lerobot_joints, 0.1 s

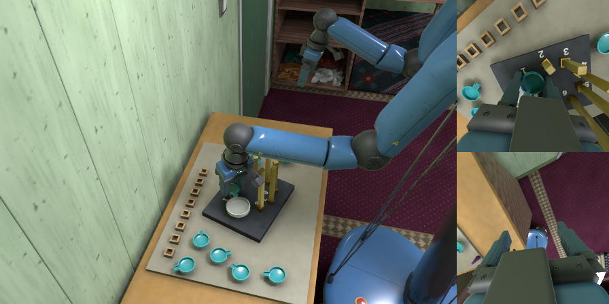R joints -2 10 103 0 -103 2, 523 -201 153, 17 0 -98, 0 -100 0, 94. L joints 19 16 81 7 -91 -49, 545 346 82, 15 -8 -99, -51 -86 0, 45. Torso joints 830. Camera 175 1003 935, 36 -63 -69, -88 -47 -3
{"right_j1.pos": -2.1, "right_j2.pos": 9.8, "right_j3.pos": 103.3, "right_j4.pos": -0.2, "right_j5.pos": -103.0, "right_j6.pos": 1.8, "right_grip.pos": 100, "left_j1.pos": 19.1, "left_j2.pos": 16.3, "left_j3.pos": 81.3, "left_j4.pos": 7.4, "left_j5.pos": -91.0, "left_j6.pos": -49.3, "left_grip.pos": 48, "t1.pos": 830.2}

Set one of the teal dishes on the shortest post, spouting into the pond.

{"right_j1.pos": -2.1, "right_j2.pos": 9.8, "right_j3.pos": 103.3, "right_j4.pos": -0.2, "right_j5.pos": -103.0, "right_j6.pos": 1.8, "right_grip.pos": 100, "left_j1.pos": 19.1, "left_j2.pos": 16.3, "left_j3.pos": 81.1, "left_j4.pos": 7.5, "left_j5.pos": -90.9, "left_j6.pos": -49.3, "left_grip.pos": 61, "t1.pos": 830.1}
